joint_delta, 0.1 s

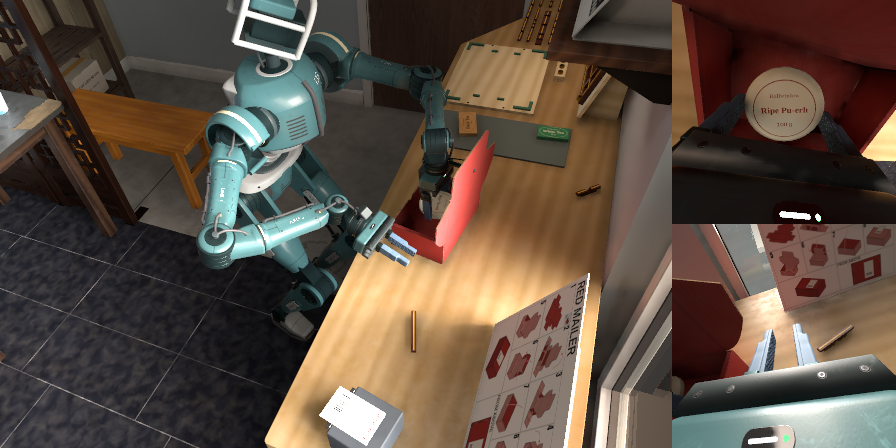R joints 72 62 -87 123 3 -62 87, 564 -242 133, 95 -1 -30, -1 -100 1, 26. L joints 85 9 -82 73 80 -94 63, 525 5 78, 6 1 -100, 0 -100 -1, 101. Torso joints 305. Base. Camera 955 -978 1145, -43 53 -73, 83 54 -10

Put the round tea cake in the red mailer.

R500500500500499501500500 L467483469482477549497485 B500500500
